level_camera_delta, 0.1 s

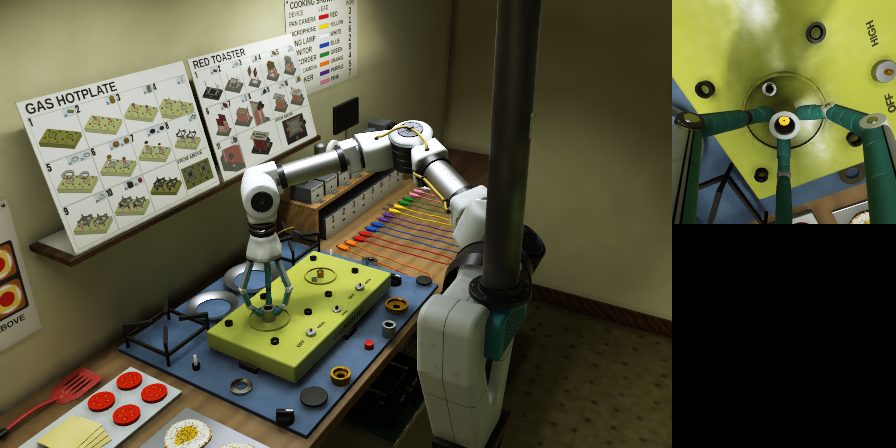R -167 816 1210, 0 100 0, 5 0 -100, 27, tips 0 -19 199, 17 10 199, -18 10 199. Base. Camera 914, 0 44 90, 100 1 0

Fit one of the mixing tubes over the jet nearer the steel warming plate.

R500500501500500500499t500499500i501500500m499500500 B500500500
